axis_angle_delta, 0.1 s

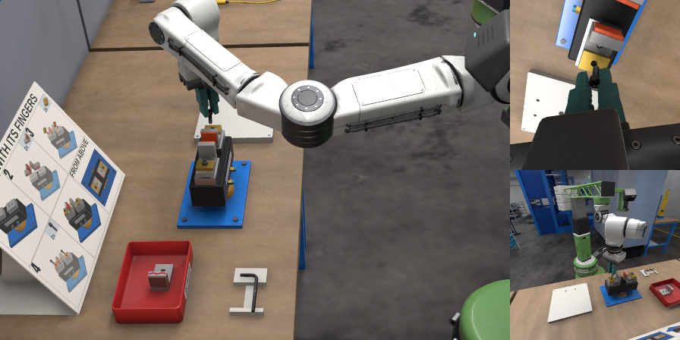R 796 -358 192, 0 0 -100, 100 8 0, 12. Base. Camera 1137 988 1117, -24 -75 -62, -93 36 -8

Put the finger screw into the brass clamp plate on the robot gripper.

position: -0.1 0.0 -0.5; rotation: 0.86 -0.02 0.50 0.2; gripper: 0.0
base: 0.0 0.0 0.0
